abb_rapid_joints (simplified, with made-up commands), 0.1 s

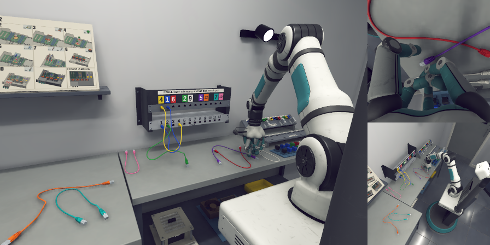R joints 28 36 97 -3 51 46, 543 -267 889, -7 -1 -100, 32 -95 -1, 33, tips 0 -37 143, -14 4 115, 6 17 145, -11 15 144, 20 7 90. Torso joints 654. Base. Camera -142 447 1308, 87 -40 -27, -41 -91 2
MoveAbsJ [27.8,35.7,96.6,-3.2,50.5,45.8], v10, fine, tool0;
g_MoveTo 32.8;
Set_thumb [0.0,-36.5,142.9];
Set_index [-14.1,4.4,114.8];
Set_middle [5.6,17.2,144.5];
Set_ring [-11.5,14.6,144.0];
Set_little [20.4,7.4,89.6];
Set_torso [653.6];
Set_base [0.0,0.0,0.0];

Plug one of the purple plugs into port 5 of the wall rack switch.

MoveAbsJ [26.7,32.1,99.9,-1.2,50.3,51.1], v150, fine, tool0;
g_MoveTo 29.4;
Set_thumb [0.0,-36.6,142.9];
Set_index [-18.7,5.8,106.9];
Set_middle [9.6,13.2,146.5];
Set_ring [-9.5,12.8,144.5];
Set_little [19.7,6.7,92.8];
Set_base [-0.1,0.1,0.0];
